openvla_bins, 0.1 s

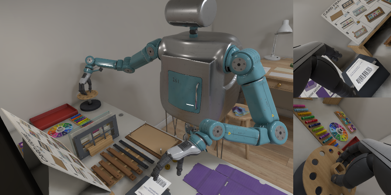R -425 -38 1364, 7 89 46, -53 42 -73, 27, tips 16 26 124, 25 68 125, 7 68 125. L 73 268 669, -35 92 20, 80 17 58, 96, tips 15 12 123, 21 -106 124, 4 -106 125. Base. Camera 1496, -8 -89 -46

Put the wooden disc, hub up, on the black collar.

129 131 130 128 128 128 32 128 128 128 128 128 128 128 128 128 128 128 128 128 128 128 255 128 128 128 128 128 128 128 128 128 128 128 128
